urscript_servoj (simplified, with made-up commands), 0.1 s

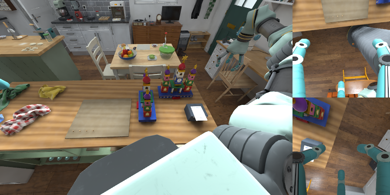R joints 129 75 -126 48 -127 117 -125, 378 -741 331, 2 -7 -100, -55 -83 5, 79, tips 0 -47 147, 42 24 146, -41 24 147. L joints 136 49 -94 104 -109 144 -86, 371 258 532, 0 0 -100, 0 -100 0, 142, tips 0 82 147, 71 -41 147, -71 -41 147. Torso joints 499. Base. Head -26 49. Camera 95 -36 671, 58 -28 -76, -44 -90 0
right: servoj([2.2532, 1.3034, -2.1912, 0.8446, -2.2160, 2.0414, -2.1867])
right: rq_move(112)
right: set_thumb([0.000, -0.047, 0.147])
right: set_index([0.042, 0.024, 0.146])
right: set_middle([-0.041, 0.024, 0.147])
left: servoj([2.3754, 0.8501, -1.6467, 1.8120, -1.8978, 2.5149, -1.4952])
left: rq_move(0)
left: set_thumb([0.000, 0.082, 0.147])
left: set_index([0.071, -0.041, 0.147])
left: set_middle([-0.071, -0.041, 0.147])
set_torso([0.499])
set_base([0.000, 0.000, 0.0000])
set_head([-0.4516, 0.8619])

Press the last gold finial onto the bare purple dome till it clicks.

right: servoj([2.2678, 1.3444, -2.2005, 0.8291, -2.2369, 2.0304, -2.2316])
right: set_thumb([0.000, -0.048, 0.146])
right: set_middle([-0.042, 0.024, 0.147])
set_head([-0.4497, 0.8621])
